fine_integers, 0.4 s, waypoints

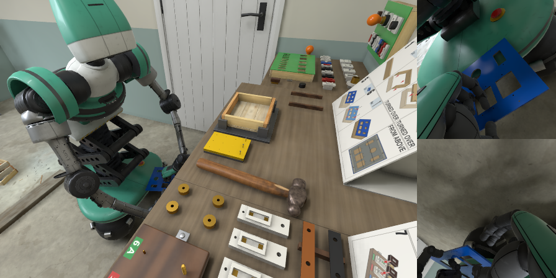R 357 -9 264, -45 89 -1, 3 1 -100, 38, tips 15 21 125, 24 73 125, 6 73 125, -10 40 66, -21 39 60. L 333 91 262, 0 -2 -100, 95 30 -1, 13, tips 18 -23 107, 20 -56 109, 6 -45 62, -10 -43 56, -22 -42 51. Base. Camera 857 -529 1185, -31 72 -62, 92 39 -2
35669,-869,26414,-15406,-3862,3405,3767,1487,2060,12475,2371,7325,12522,643,7330,12546,-986,4027,6622,-2093,3899,5968,33299,9064,26160,18486,25267,-231,1273,1759,-2280,10737,2009,-5598,10890,648,-4509,6231,-974,-4250,5591,-2214,-4156,5084,0,0,0

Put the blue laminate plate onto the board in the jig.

34738,1137,26545,-15355,-4009,3421,3798,1499,2078,12475,2368,7329,12520,644,7405,12576,-993,4034,6683,-2064,3901,5973,33300,9062,26180,18495,25258,-228,0,1667,-2607,10475,2066,-4723,10333,649,-4512,6222,-988,-4195,5644,-2161,-4162,5149,-19,-1,0
